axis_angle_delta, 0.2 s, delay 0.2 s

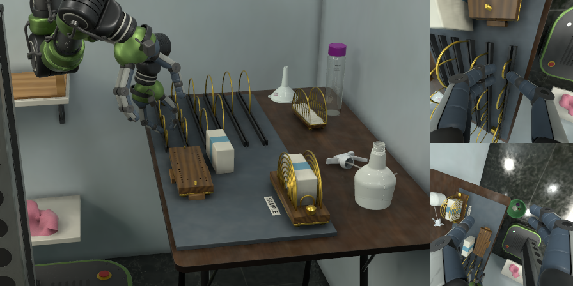R 285 -515 364, 29 -19 -94, -89 -42 -19, 95, tips 0 -57 145, 12 55 146, -12 55 147. L 353 24 73, 40 0 -91, -91 0 -40, 17, tips 0 18 145, 12 -17 146, -12 -17 146. Base. Camera 180 -1815 888, 15 89 -43, 99 -17 1

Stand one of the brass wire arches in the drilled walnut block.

right position: 0.0 0.0 0.0; rotation: 0.48 0.06 0.88 0.2; gripper: 9.4; thumb: 0.0 0.0 0.0; index: 0.0 0.1 0.0; middle: 0.0 0.0 0.0
left position: 0.2 0.1 -2.0; gripper: 1.8; thumb: 0.0 0.0 0.0; index: 0.0 0.0 0.0; middle: 0.0 0.0 0.0
base: 0.0 0.0 0.0
